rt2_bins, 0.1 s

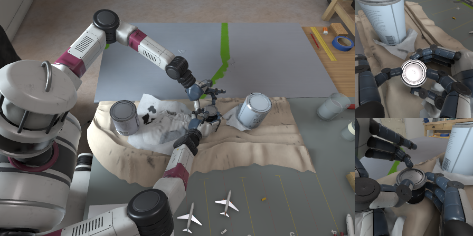R 778 289 37, 54 79 -29, 83 -56 0, 52, tips 0 -38 145, 23 32 147, 0 31 147, -23 30 147. L 784 300 67, 64 -44 -63, -56 -83 0, 45, tips 0 33 130, 23 -99 132, 0 -30 131, -23 -101 130. Camera 577 -227 841, 6 53 -85, 100 -6 4

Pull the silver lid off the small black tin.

0 128 128 128 128 128 128 179 128 128 128 128 128 128 128 128 128 128 128 128 128 128 128 128 128 128 194 128 128 128 128 129 130 128 128 128 128 130 130
